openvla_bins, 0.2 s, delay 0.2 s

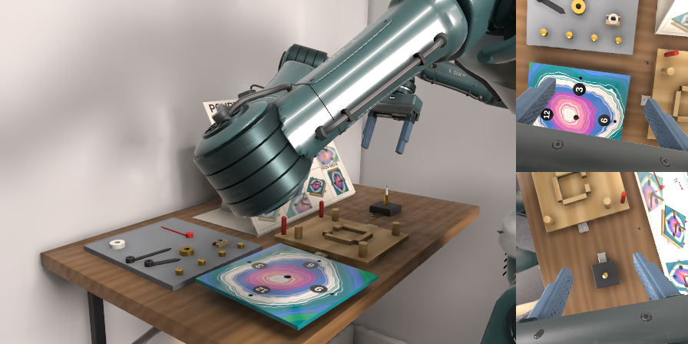R 284 -60 1104, -31 95 -9, -74 -17 65, 76. L 22 33 789, -22 87 44, 74 -15 66, 110. Base. Camera 354, 0 -97 -23

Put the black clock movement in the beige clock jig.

132 146 136 131 129 124 176 128 128 128 128 128 128 255 128 128 128
